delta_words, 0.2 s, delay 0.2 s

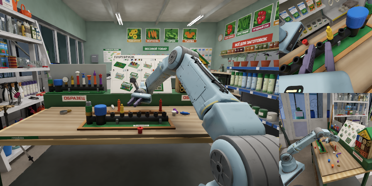R -45 182 695, -45 27 -85, -88 -1 47, 24. Base. Camera 288, 0 18 98, 100 0 0

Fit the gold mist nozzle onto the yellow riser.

R right 101 up 2 away 19 tipaway 19 tipright 9 open 2 B500500500
